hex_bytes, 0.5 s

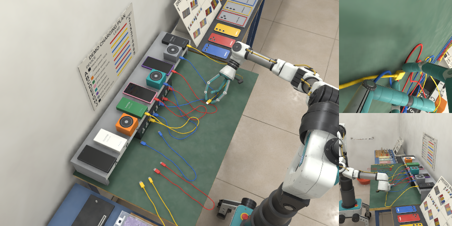R 197 1382 992, -54 54 -64, -35 -84 -42, 50, tips 0 53 154, 17 10 199, -18 10 200. Base. Camera 1385, -1 83 55, 100 1 0

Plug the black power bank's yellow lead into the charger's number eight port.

800800800800800800D718008008007947CB80585F7C6804800800800
